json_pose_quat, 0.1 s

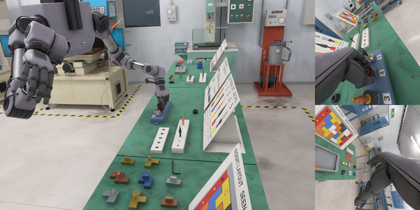R 483 -506 443, 2 -58 -82, 96 -23 19, 96, tips 15 -12 123, 26 105 124, 5 106 125, -16 106 122, -40 102 103. L 343 353 64, 0 1 -100, -64 76 0, 27, tips 17 -27 124, 22 -68 125, 5 -69 125, -12 -42 56, -28 -39 51. Base. Camera 1120 -871 666, -51 78 -38, 85 53 -6
{"right": {"position": [0.483, -0.506, 0.443], "rotation": [0.250, 0.765, 0.569, -0.170], "gripper": 0.096, "thumb": [0.015, -0.012, 0.123], "index": [0.026, 0.105, 0.124], "middle": [0.005, 0.106, 0.125], "ring": [-0.016, 0.106, 0.122], "little": [-0.040, 0.102, 0.103]}, "left": {"position": [0.343, 0.353, 0.064], "rotation": [0.001, -0.343, 0.939, 0.003], "gripper": 0.027, "thumb": [0.017, -0.027, 0.124], "index": [0.022, -0.068, 0.125], "middle": [0.005, -0.069, 0.125], "ring": [-0.012, -0.042, 0.056], "little": [-0.028, -0.039, 0.051]}, "base": [0.000, 0.000, 0.000]}

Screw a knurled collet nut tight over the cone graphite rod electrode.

{"left": {"position": [0.342, 0.353, 0.063], "rotation": [0.000, -0.514, 0.858, 0.001], "gripper": 0.028, "thumb": [0.017, -0.026, 0.124], "index": [0.022, -0.069, 0.125]}}
